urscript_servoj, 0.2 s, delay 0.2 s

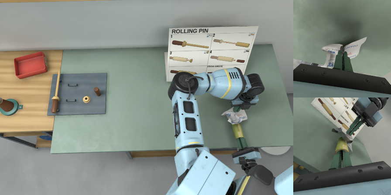R joints 60 11 -106 98 -44 -55 -134, 376 151 47, 71 68 -18, 52 -34 78, 7. L joints 89 46 -90 93 89 -79 -90, 468 237 79, -13 -13 -98, 69 -72 0, 3. Torso joints 490. Base. Camera -76 362 1097, 29 23 -93, 63 -78 0
servoj([1.0396, 0.1863, -1.8464, 1.7134, -0.7761, -0.9533, -2.3428]) # right
rq_move(239) # right
servoj([1.5450, 0.7953, -1.5648, 1.6210, 1.5530, -1.3850, -1.5705]) # left
rq_move(247) # left
set_torso([0.490])
set_base([0.000, 0.000, 0.0000])

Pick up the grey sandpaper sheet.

servoj([1.0414, 0.1888, -1.8488, 1.7200, -0.7535, -0.9560, -2.3552]) # right
rq_move(204) # right
servoj([1.5598, 0.8003, -1.5557, 1.6260, 1.5630, -1.4042, -1.5701]) # left
rq_move(240) # left
set_base([0.000, 0.000, 0.0001])
